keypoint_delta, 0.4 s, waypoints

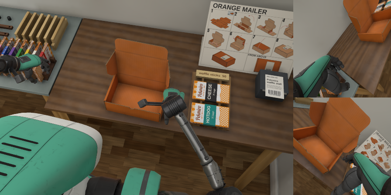R 75 994 557, 0 100 0, 9 0 100, 96, tips 15 -12 123, 21 105 125, 4 106 125, -13 107 121, -27 101 104. L -442 984 706, 4 100 5, -65 6 -76, 49, tips 15 -15 125, 21 -79 125, 4 -79 125, -13 -79 122, -27 -81 109. Base. Camera 1890, 0 85 52, 100 1 0

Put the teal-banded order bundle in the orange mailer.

R500500499t500500501i500502500m500500500r500500500l499503498 L500500500497500496503500504t500500500i500500500m500500500r500500500l500500500 B513439500
